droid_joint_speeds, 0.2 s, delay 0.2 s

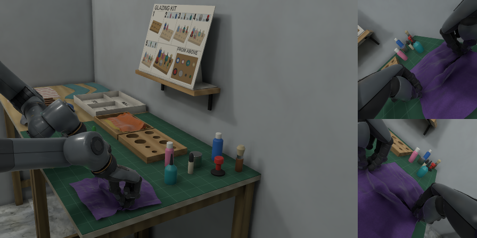R joints -41 68 1 131 31 -38 37, 391 -385 20, 1 0 -100, 100 6 1, 0, tips 15 45 122, 24 49 124, 6 50 126, -13 41 62. L joints 44 -2 -81 93 6 -95 87, 387 -213 34, -2 2 -100, -99 14 2, 0, tips 16 -43 124, 24 -57 124, 6 -55 126, -14 -43 56. Torso joints 650. Base. Camera 49 -1109 531, 55 77 -32, 82 -57 5

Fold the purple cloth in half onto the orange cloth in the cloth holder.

[-0.04, 0.04, 0.09, 0.05, 0.06, -0.03, 0.00, 1.00, 0.000, 0.000, 0.000, 0.000, 0.000, 0.000, 0.000, 0.000, 0.000, 0.000, 0.003, -0.006, 0.01, 0.01, 0.01, 0.03, -0.01, 0.00, -0.02, 1.00, 0.000, 0.000, 0.000, 0.000, 0.000, 0.000, 0.000, 0.000, 0.000, 0.000, 0.000, 0.000, 0.000, 0.000, 0.000, 0.00]
